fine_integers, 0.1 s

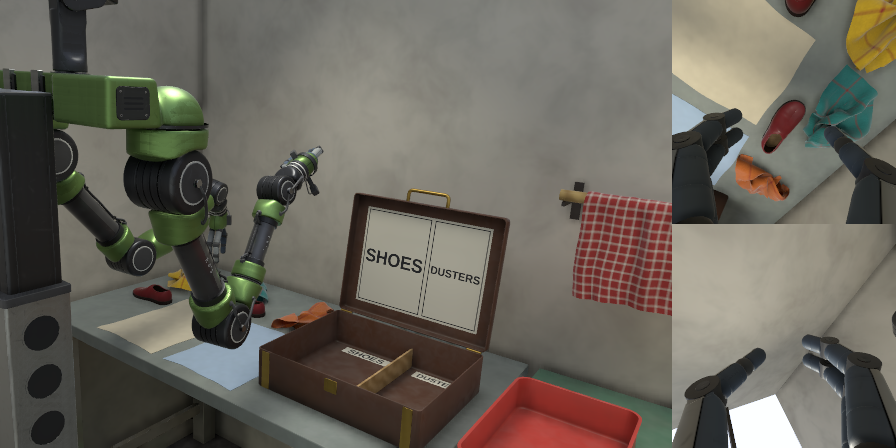R 670 -63 1333, 79 61 7, -47 67 -57, 40, tips 0 -29 145, 12 28 147, -12 28 147. L 697 298 974, 0 1 -100, 87 49 0, 90, tips 0 54 145, 12 -53 147, -12 -53 147. Base. Camera -603 -1075 1532, 80 56 -23, 58 -81 5
67016,-6349,133316,-8946,12087,401,3969,0,-2888,14544,1151,2791,14690,-1152,2791,14690,69740,29758,97363,-15771,-27091,-29,8990,0,5373,14527,1152,-5327,14663,-1152,-5327,14663,0,0,0

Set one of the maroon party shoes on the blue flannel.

67018,-7251,127624,-9679,14083,-14,3996,0,-2877,14514,1151,2825,14697,-1151,2825,14697,70339,28603,96668,-16516,-26736,-52,8999,0,5402,14524,1151,-5329,14628,-1152,-5329,14628,0,5,2
